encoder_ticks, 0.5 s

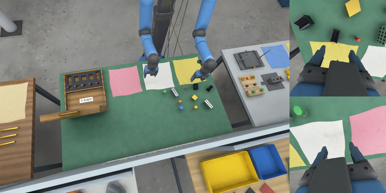R joints 1 2 112 -1 -114 -2, 438 -225 117, 0 -1 -100, 1 -100 1, 72. L joints -9 16 91 0 -108 5, 525 148 104, 0 0 -100, -6 -100 0, 78. Torso joints 801. Base. Camera 963 -443 1166, -32 13 -94, 19 98 7
2062,2076,3319,2041,750,2025,72,1950,2232,3088,2048,821,2105,78,801,0,0,2048

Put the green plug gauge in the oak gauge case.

1972,2215,3132,2048,796,2120,52,1966,2258,3015,2049,868,2049,62,801,0,0,2048
